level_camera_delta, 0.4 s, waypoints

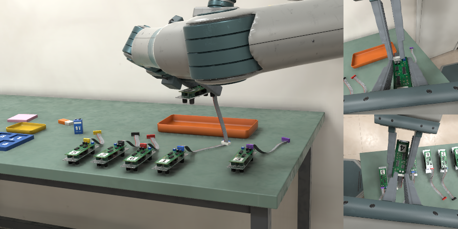R 80 223 1249, -21 94 -26, -79 0 62, 17. L 78 251 1235, 54 50 68, 78 0 -62, 39. Camera 446, -1 24 97, 100 4 0

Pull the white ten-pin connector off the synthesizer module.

R500481500500500500483 L500500499500500500490
